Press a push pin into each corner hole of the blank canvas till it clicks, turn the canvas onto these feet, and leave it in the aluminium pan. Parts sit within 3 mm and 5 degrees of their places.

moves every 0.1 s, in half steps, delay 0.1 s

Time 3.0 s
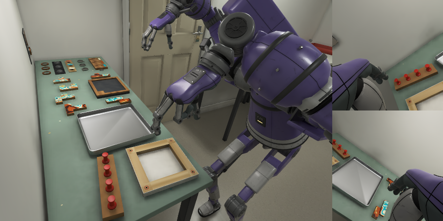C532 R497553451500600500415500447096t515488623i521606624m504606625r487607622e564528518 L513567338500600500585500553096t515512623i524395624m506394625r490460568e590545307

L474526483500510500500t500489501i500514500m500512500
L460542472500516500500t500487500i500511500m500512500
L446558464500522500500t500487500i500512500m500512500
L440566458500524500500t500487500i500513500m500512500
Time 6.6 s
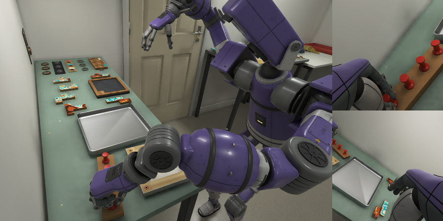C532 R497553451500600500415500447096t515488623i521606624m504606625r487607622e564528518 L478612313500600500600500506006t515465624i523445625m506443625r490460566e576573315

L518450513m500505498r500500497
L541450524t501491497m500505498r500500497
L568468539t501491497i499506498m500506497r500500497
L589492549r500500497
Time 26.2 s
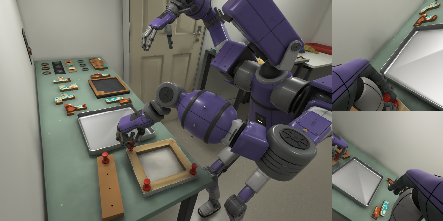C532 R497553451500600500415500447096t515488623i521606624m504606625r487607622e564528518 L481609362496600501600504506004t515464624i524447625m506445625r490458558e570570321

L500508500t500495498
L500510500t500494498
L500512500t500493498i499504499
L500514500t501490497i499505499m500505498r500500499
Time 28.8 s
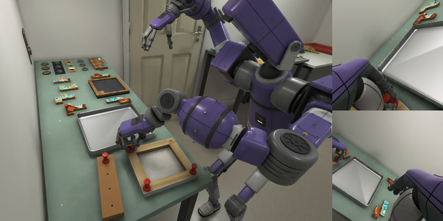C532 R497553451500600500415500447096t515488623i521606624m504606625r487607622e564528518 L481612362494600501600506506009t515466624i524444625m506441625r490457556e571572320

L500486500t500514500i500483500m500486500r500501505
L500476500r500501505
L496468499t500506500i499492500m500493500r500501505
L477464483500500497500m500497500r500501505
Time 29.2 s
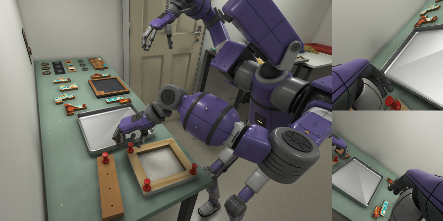C532 R497553451500600500415500447096t515488623i521606624m504606625r487607622e564528518 L481608362494600501600506506035t515479624i524429625m506428625r490459561e571570320

L455466466499500496500
L436480451499500493500
L428498445499500493500
L442506457499500496500
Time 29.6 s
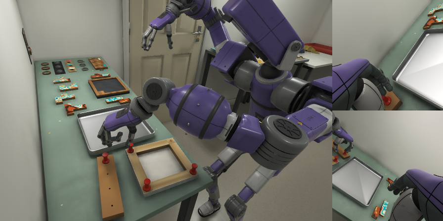C532 R497553451500600500415500447096t515488623i521606624m504606625r487607622e564528518 L471603354498600501600502506038t515479624i524427625m507427625r490460566e567567325

L462506471497500497500
L483502486
hold
L499500499
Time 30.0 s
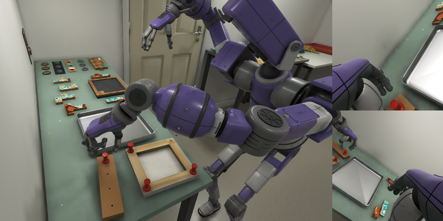C532 R497553451500600500415500447096t515488623i521606624m504606625r487607622e564528518 L464604349500600500600500505038t515479624i524427625m507426625r490459566e561566334

hold
L500504500t500497500i500502500m500503500
L499518499t500495500i500504500m500505500
L497532497i500504500
L496538499t500496500i500504500m500505500
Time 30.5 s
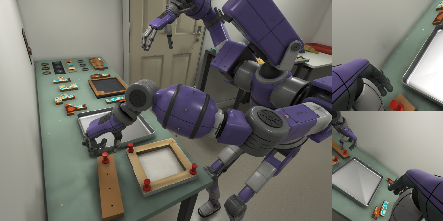C532 R497553451500600500415500447096t515488623i521606624m504606625r487607622e564528518 L464606349500600500600500506031t515476624i524430625m506430625r490459566e561568334

L499532501t500497500i500504500m500505500e501510499
L501522501t500497500i500504500m500505500
L501512499t500497500i500505500m500505500
Lt500497500i500505500m500505500
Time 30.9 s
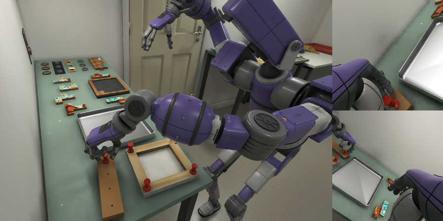C532 R497553451500600500415500447096t515488623i521606624m504606625r487607622e564527518 L464612349500600500600500506023t515473624i524434625m506435625r490459566e561569334

L500502500t500497500i500505500m500505500
Lt500497500i500505500m500505500
Lt500496500i500505500m500504500
Lt500496500i500504500m500503500
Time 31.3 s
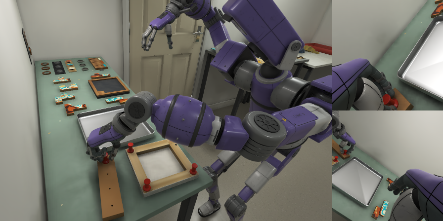C532 R497553451500600500415500447096t515488623i521606624m504606625r487607622e564528518 L464612349500600500600500506013t515469624i524441625m506442625r490459566e561570334

Lt500496500
Lt500496500
Lt500499500
L500498500t500496499i500503499m500503499r500500499
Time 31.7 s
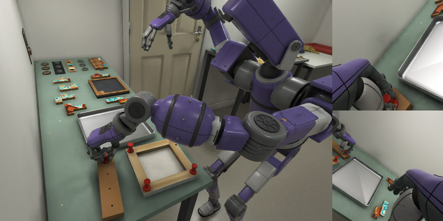C532 R497553451500600500415500447096t515488623i521606624m504606625r487607622e564528518 L464612349500600500600500506007t515465624i524443625m506444626r490459566e561570334

L500488500t501492497i499505498m499505497r500500497
L501472501t501490496i499505498m499506497
L510450507r500500497
L526436517t500491497i499505499m500506498r500500497
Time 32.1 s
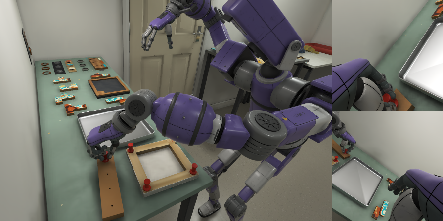C532 R497553451500600500415500447096t515488623i521606624m504606625r487607622e564528518 L464609349500600500600500506004t516464623i524445625m506445625r490459563e562567333

L554450531
L579476545r500500497e539486440
L594494553501500499500e546492439
L597498556m500505498r500499497e539494452
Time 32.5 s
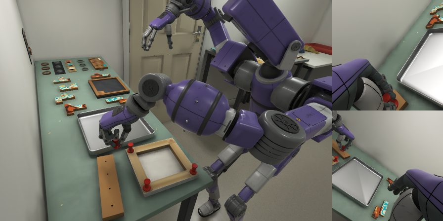C532 R497553451500600500415500447096t515488623i521606624m504606625r487607622e564528518 L474600354499600499600501506003t515464623i523446625m506446625r490459560e567564325

L594500556e535494462
L595502557
L597502556r500499498
L594502556
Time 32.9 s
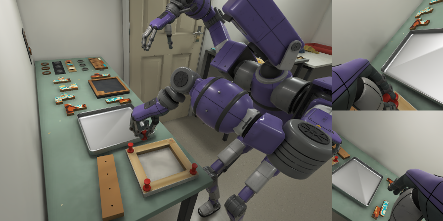C532 R497553451500600500415500447096t515488623i521606624m504606625r487607622e564528518 L496600367499600500600501506004t515464624i524446625m507445625r490458557e575563315

L589502555
L579504548e507494493
L554512531e504498496
L524520515e500504500
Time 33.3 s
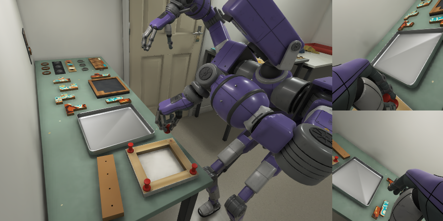C532 R497553451500600500415500447096t515488623i521606624m504606625r487607622e564528518 L514600377499600500600501506004t515464624i524446625m507445625r490458556e577563314

L509516506
hold
L500502500
hold
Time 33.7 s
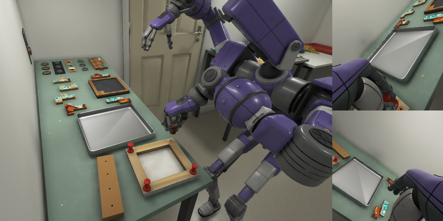C532 R497553451500600500415500447096t515488623i521606624m504606625r487607622e564528518 L516603378500600500600500506004t515464624i524446625m507445625r490458556e577563314

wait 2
L499506499501500504500
L499512499500500508500
L500518497501500510500
L501518499501500510500
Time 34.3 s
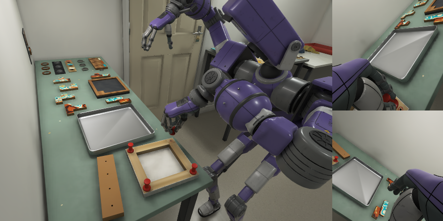C532 R497553451500600500415500447096t515488623i521606624m504606625r487607622e564528518 L515605378496600500600504506004t515464624i524446625m507445625r490458556e578566312

L501518499
L500516500
L500512500
L500510500
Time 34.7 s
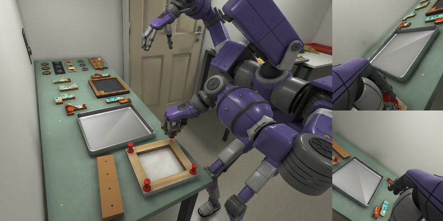C532 R497553451500600500415500447096t515488623i521606624m504606625r487607622e564528518 L515608378493600501600507506004t515464624i524446625m507445625r490458556e579568312

L500508500
L500508500
L500508500
L500510500
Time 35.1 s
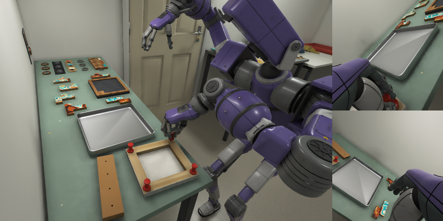C532 R497553451500600500415500447096t515488623i521606624m504606625r487607622e564528518 L515610378493600501600507506004t515464624i524446625m507445625r490458556e579569312

L500512500
L500514500
L500514500
hold
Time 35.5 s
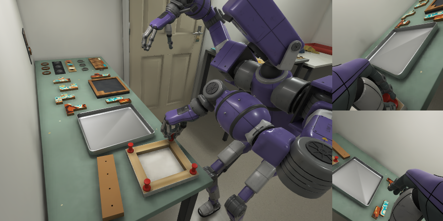C532 R497553451500600500415500447096t515488623i521606624m504606625r487607622e564528518 L515611378492600501600508506003t515464623i523446625m506446625r490458556e579570312

hold
L503512500500500500500
L504518499501500501500
L504522499501500501500
